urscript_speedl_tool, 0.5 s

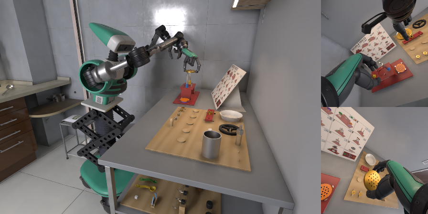R 195 180 1168, -5 100 -8, 85 0 -52, 65, tips 15 8 124, 24 88 125, 7 87 125, -10 43 56, -22 42 51. L 109 118 1384, 6 100 -1, -97 6 24, 28, tips 16 -25 124, 24 -68 126, 6 -68 125, -10 -40 66, -22 -39 59. Base. Camera 447, 0 35 94, 100 0 0

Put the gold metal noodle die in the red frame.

speedl(in_tool([0.001, 0.000, 0.000, 0.00, 0.00, 0.00]), a=5) # right
rq_move(122) # right
set_thumb([0.000, 0.002, 0.000]) # right
set_index([0.000, 0.000, 0.000]) # right
set_middle([0.000, 0.000, 0.000]) # right
set_ring([0.000, 0.000, 0.000]) # right
set_little([0.000, 0.000, 0.000]) # right
speedl(in_tool([0.000, 0.000, 0.000, 0.00, 0.00, 0.00]), a=5) # left
rq_move(180) # left
set_thumb([0.000, 0.000, 0.000]) # left
set_index([0.000, 0.000, 0.000]) # left
set_middle([0.000, 0.000, 0.000]) # left
set_ring([0.000, 0.000, 0.000]) # left
set_little([0.000, 0.000, 0.000]) # left
set_base([0.051, -0.007, 0.492])
